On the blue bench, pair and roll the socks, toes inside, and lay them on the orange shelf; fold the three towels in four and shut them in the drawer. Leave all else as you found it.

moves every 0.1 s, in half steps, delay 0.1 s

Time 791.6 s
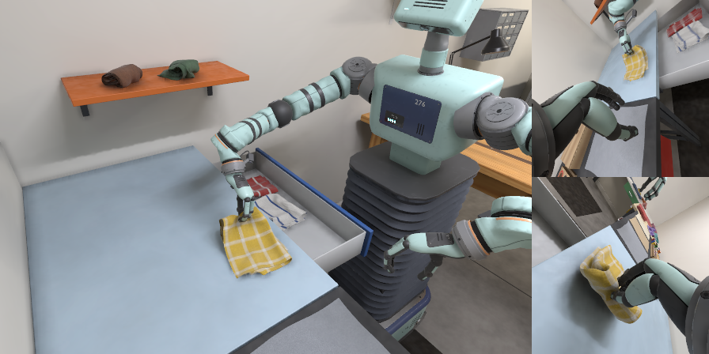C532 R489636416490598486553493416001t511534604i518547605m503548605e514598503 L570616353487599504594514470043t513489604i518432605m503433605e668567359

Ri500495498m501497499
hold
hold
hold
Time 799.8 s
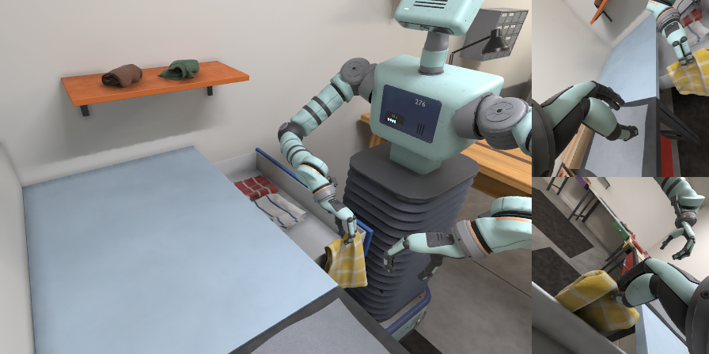C532 R558650411519594472553466422000t511534604i517547605m503547605e526622513 L570616353487599504594514470043t513489604i518432605m503433605e668567359

R479510534495500497500
R479510534495500497500
R479510534495500497500
R480510532495500497500
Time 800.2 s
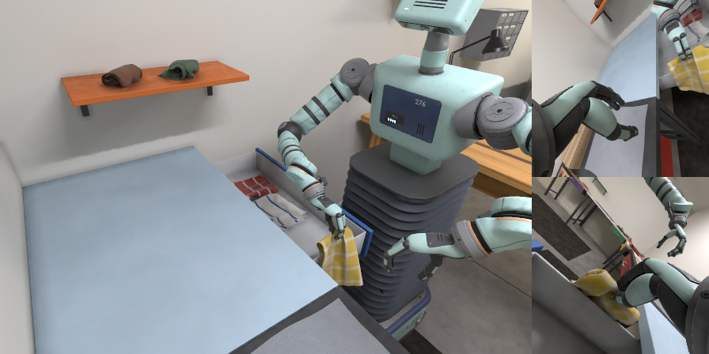C532 R553652418522592468552461424000t511534604i517547605m503547605e526624522 L570616353487599504594514470043t513489604i518432605m503433605e667567358

R480512532495500497500
R479510534495500497500
R479510534495500497500
R481510531495500497500
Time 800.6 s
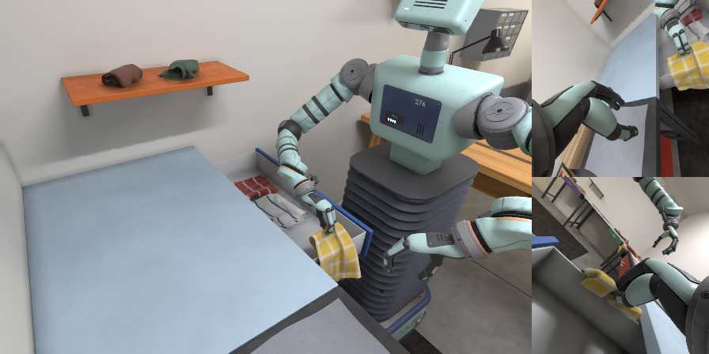C532 R548654425524590464551457426000t511534604i517547605m503547605e527625530 L570616353487599504594514470043t513489604i518432605m503433605e667567358

R487508518
R495504507
hold
hold
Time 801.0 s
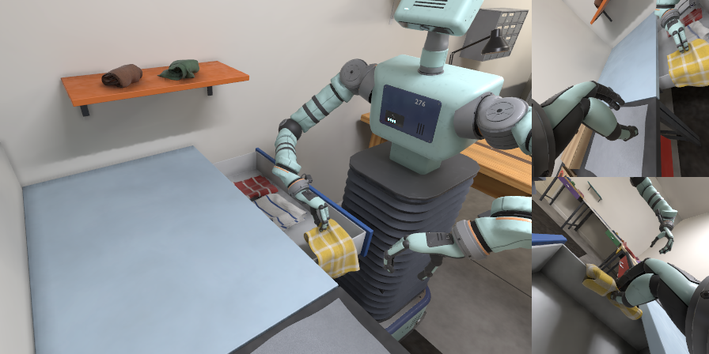C532 R546655428525589463550455426000t511534604i517547605m503547605e527626532 L570616353487599504594514470043t513489604i518432605m503433605e667567358

hold
hold
hold
hold
